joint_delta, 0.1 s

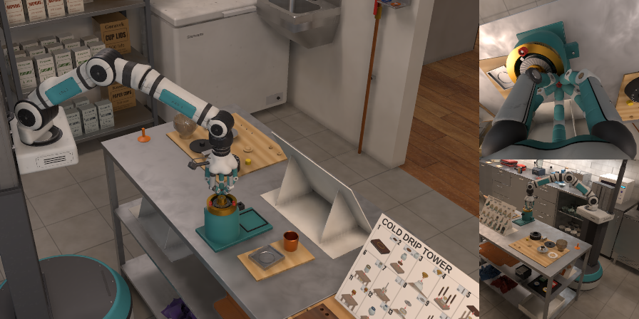R joints 40 49 66 0 65 -74, 579 -433 944, 0 0 -100, 83 56 0, 10, tips 0 -13 144, 13 -4 144, 7 11 145, -8 11 145, -13 -3 144. Torso joints 662. Base. Camera -4 -2009 2146, 32 78 -54, 93 -37 1

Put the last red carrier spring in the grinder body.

R500500500500500500502t500500500i500499500m502501500r499502500l499499500 B500500500
